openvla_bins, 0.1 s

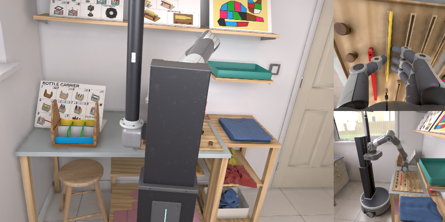R -67 106 1696, -9 88 46, -9 -47 88, 12, tips 0 -19 176, 30 16 178, 0 16 178, -30 16 178. Base. Camera 814, 9 -92 -38

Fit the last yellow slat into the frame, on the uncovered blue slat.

128 132 130 128 128 128 6 128 129 128 128 127 128 128 128 128 128 127 128 128 128 128
